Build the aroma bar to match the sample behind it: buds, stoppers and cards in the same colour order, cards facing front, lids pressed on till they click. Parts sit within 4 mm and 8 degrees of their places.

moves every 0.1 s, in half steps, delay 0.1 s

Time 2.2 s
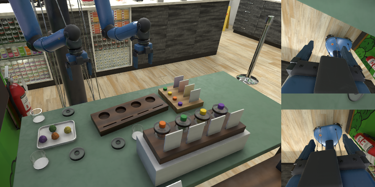C535 R421625469500600500417500444094e355592506 L505625504500600500417500444094e450590557

hold
R500494500 L500494500
R500480500e500482500 L500480500e500482500
R500466500e499464502 L500466500e499464502
R500464500e499460502 L500464500e499460502
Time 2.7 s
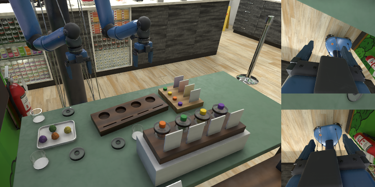C535 R422622469500600500417500444094e355591506 L505622504500600500417500444094e451589557

R499476502e499472502 L499474502e499472502
R499488502
hold
hold
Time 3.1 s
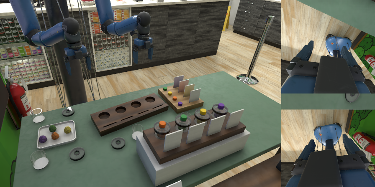C535 R421617469500600500417500444094e355584506 L505617505500600500417500444094e450583557

hold
hold
hold
B503502500
R500500500 B508505500
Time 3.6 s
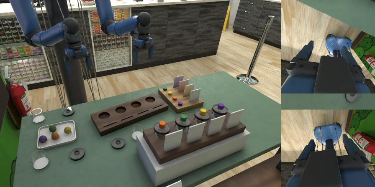C535 R421617469500600500417500444094e355585506 L505617504500600500417500444094e451583557

B513508500
B518511500
B522514500
B526517500
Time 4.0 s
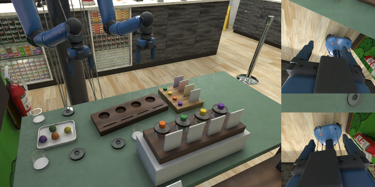C535 R427617467501600500417500444094e361585504 L510617502500600500417500444094e456583555

B530519500
B533521500
B535522500
B536523500
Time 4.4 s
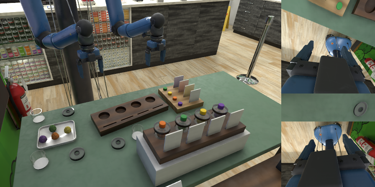C535 R441617461501600500417500444094e375585497 L525617496500600500417500444094e470583549

B537524500
B537524500
B537523500
B535522500
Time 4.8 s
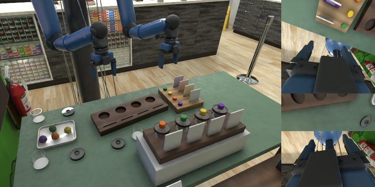C535 R459618453500600500417500444094e392585490 L543617488500600500417500444094e488583541

B533521500
B530520500
B527518500
B523515500
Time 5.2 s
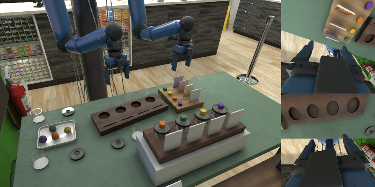C535 R475618446500600500417500444094e408585483 L559617481500600500417500444094e504583534

B519512500
B514509500
B510506500
hold
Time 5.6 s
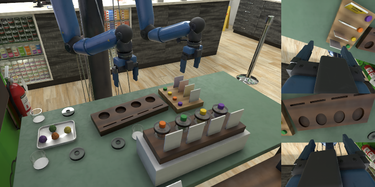C535 R485618441500600500417500444094e419585479 L569618477500600500417500444094e514583530

hold
hold
hold
hold
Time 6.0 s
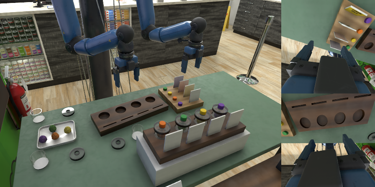C535 R485617441500600500417500444094e419585478 L569617477500600500417500444094e514583530

hold
R506504479500500500480
R509510459500502500500
R514514440
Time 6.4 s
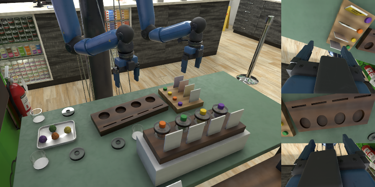C535 R486618440501600500417500444094e420584478 L569617477500600500417500444094e514583530

R518516425500502500500
R520518412
R521522408499504502500
R522522406
